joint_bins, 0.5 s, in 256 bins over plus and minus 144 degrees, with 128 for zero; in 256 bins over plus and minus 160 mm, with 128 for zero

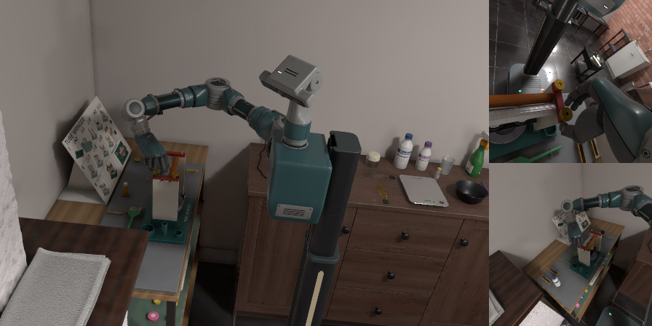R joints 95 47 -97 84 129 -97 -105, 485 -175 261, 0 0 -100, -80 61 1, 30, tips 15 25 124, 23 69 125, 6 69 125, -10 40 65, -22 39 59. Torso joints 716. Base. Camera 210 1233 1194, -1 -85 -52, -99 -5 10

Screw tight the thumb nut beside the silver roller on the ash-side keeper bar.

137 117 114 130 119 118 86 79 128 128 128 128 128 128 128 128 128 128 128 128 128 128 128 127 128 128 128
